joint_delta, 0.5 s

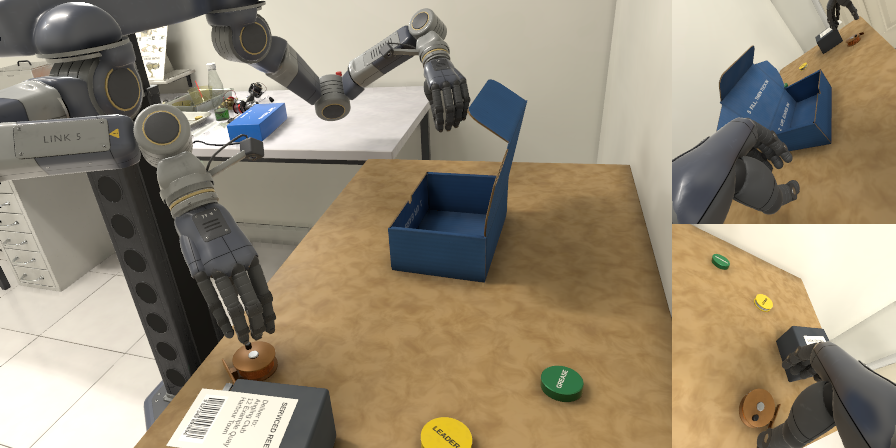R joints 92 88 -100 129 45 -74 80, 378 -361 859, 0 0 -100, 82 -57 0, 84, tips 15 -2 125, 21 96 125, 4 96 125, -13 97 121, -27 97 106. L joints 61 53 -49 86 89 -90 -54, 497 259 896, 11 -24 -97, -42 87 -26, 23, tips 15 -28 124, 21 -66 126, 4 -66 126, -12 -66 121, -28 -68 109. Torso joints 485. Base. Camera 729 -799 1246, -38 80 -46, 92 37 -12

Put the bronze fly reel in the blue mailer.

R501462445488434514513500t500500500i500500500m500500500r500500500l500501500 L500499500500500500499500t500500500m500501500l500500500
